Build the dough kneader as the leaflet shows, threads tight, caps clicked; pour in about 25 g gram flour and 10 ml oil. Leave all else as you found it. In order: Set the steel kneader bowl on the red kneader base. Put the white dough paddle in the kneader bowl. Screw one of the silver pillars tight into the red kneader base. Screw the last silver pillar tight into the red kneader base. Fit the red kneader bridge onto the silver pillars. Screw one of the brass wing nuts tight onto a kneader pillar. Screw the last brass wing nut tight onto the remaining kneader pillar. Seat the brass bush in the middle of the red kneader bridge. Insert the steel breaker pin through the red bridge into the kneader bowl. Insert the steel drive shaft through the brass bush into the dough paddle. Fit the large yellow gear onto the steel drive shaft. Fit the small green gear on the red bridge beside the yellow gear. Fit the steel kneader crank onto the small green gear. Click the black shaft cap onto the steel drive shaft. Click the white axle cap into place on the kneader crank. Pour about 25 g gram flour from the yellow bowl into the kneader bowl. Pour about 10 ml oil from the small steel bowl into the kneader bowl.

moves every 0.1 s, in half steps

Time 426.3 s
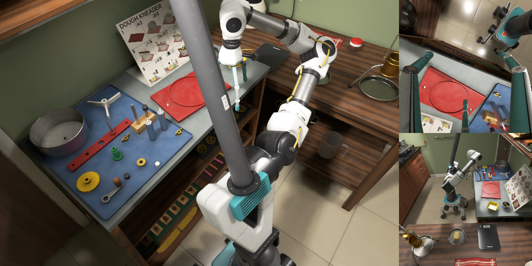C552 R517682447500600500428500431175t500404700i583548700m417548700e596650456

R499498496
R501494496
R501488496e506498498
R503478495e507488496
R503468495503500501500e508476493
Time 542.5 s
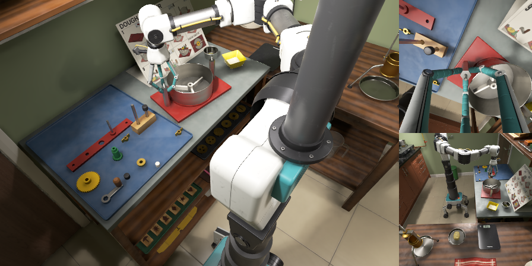C552 R453686458500600500568500573017t500485698i513508698m487507699e545604453

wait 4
Rt500518493i476486489m522484489
Rt500506498i491495497m508494497
Rt500499500i501500500m499500500
Rt500499500i501501500m499501500
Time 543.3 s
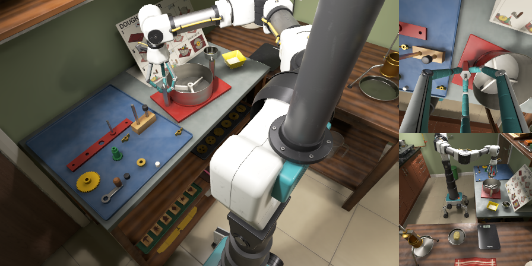C552 R453686458500600500584500555021t500483698i515509699m486508699e545604453

Rt500499500i501501500m499501500
Rt500498500i501501500m498501500
Rt500495500i503502500m495502500
Rt500495501i504502500m495502500
Rm496502500
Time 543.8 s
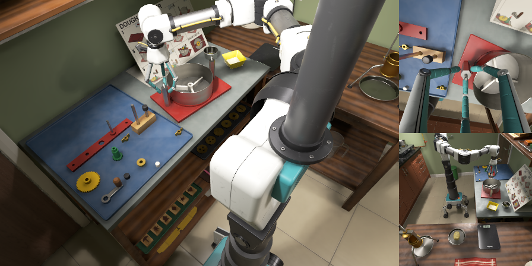C552 R453686458500600500583500555032t500478699i520511699m481511699e545604453

Rt500498501
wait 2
R501496497500492500500
R501496497500452500500
R501496497500406500500e498494501
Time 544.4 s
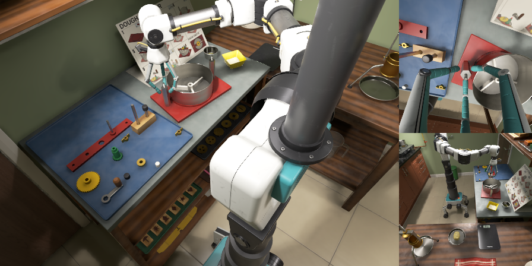C552 R453686458500600500580500560034t500477700i520512699m480512699e545604453

R499498498500368500500
R499498496500352500500
R499498496500348500500e498492501
R501498496500348500500
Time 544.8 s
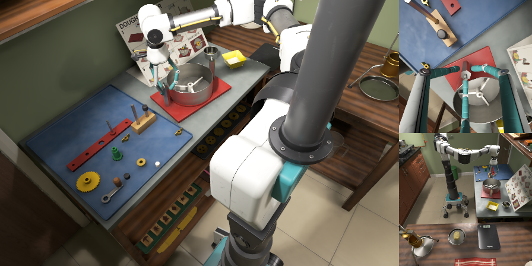C552 R453686458500600500524500597034t500477700i520512699m480512699e545603453

R501496497501348502500
R501498497500348500500
R501496497500348500500e500496500
R501498497500348500500
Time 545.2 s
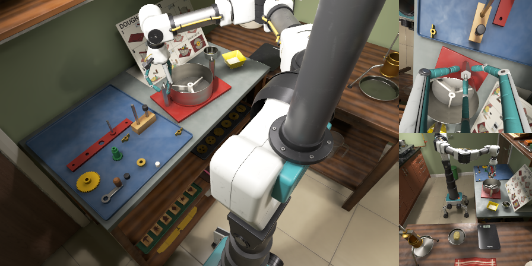C552 R453686458500600500442500581034t500477700i520512699m480512699e545602453

R499496496500346500500
R501498496500346500500e498496501
R501498497500346500500
R499498498500348500500
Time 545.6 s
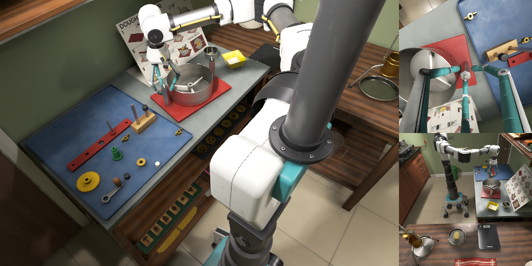C552 R453686458500600500400500496034t500477700i520512699m480512699e544601453

R499496498501348502500e504496501
R499496498501348502500
R501496496501348502500
R501498496500348500500e500496500
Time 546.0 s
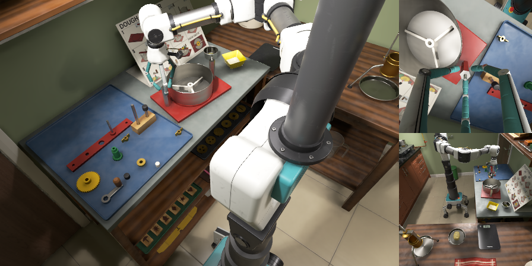C552 R453686458499600499439499421034t500477700i520512699m480512699e545601453

R501498496502346499500
R501498497502346499500
R501496497500346500500e500496500
R501496497500348500500
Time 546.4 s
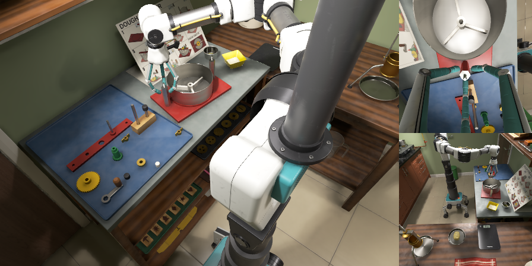C552 R453686458500600500522500402034t500477700i520512699m480512699e544600453

R499496498501348502500
R499498496501356502500e500498500
R501498496501396502500
R501498497500442500500
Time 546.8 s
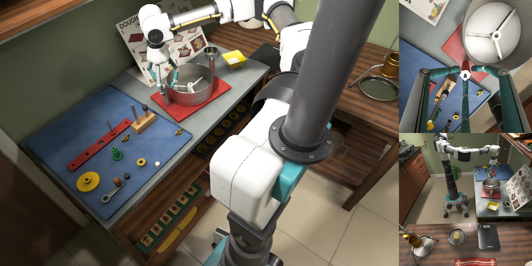C552 R453686458500600500586500449034t500477700i520512699m480512699e544599453

hold
hold
hold
hold
Rt500506500i496498500m504498500
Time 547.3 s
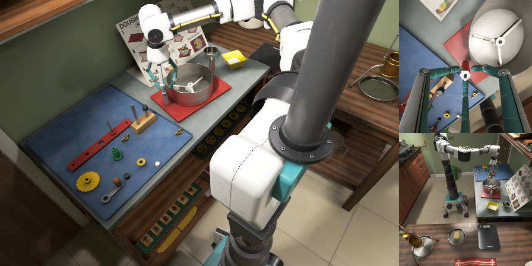C552 R453686458500600499590500457034t500477700i520512699m480512699e544599453

Rt500511500i491495500m509495500
Rt500510500i491495501m509495501
Rt500505498i494497498m506497498
Rt500514494i483490492m516490492
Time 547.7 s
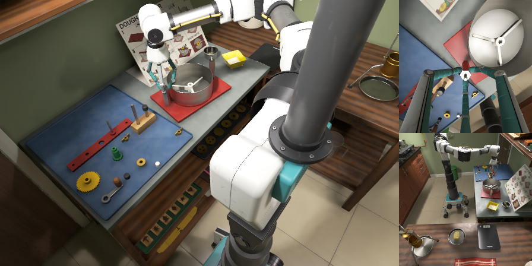C552 R453686458500600499590500457020t500484700i514508699m486508699e544599453

R501498496t500524489i471483485m528484485
R501496496500526500500t500518493i479488490m520488491
R501496496500572500500t500516494i480488491m519489492
R501494496500616500500e500504500
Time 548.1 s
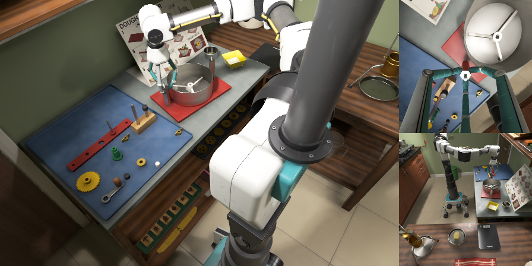C552 R453686458500600499584500445018t500484698i514507699m488508698e544600453

R501496496502642499500t500519493i477487489m521487490
R501496496502650499500t500517494i480489491m518488492e500502500
R501496496500654500500
R501496497500654500500e498498501
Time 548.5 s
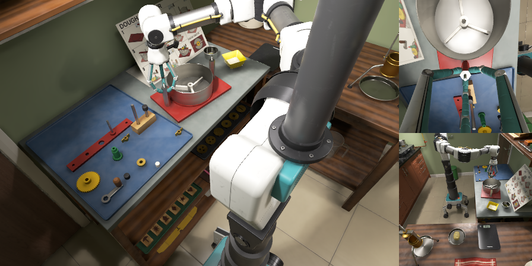C552 R453686458500600500505500400018t500484698i514507698m487507698e544600453

R501496497500654500500t500519493i477487489m521487490
R501496496499652498500t500522491i474485487m525485487
R501494496500652500500t500516494i481488491m518488491
R501494496500652500500t500518494i479487491m520487491e500502500
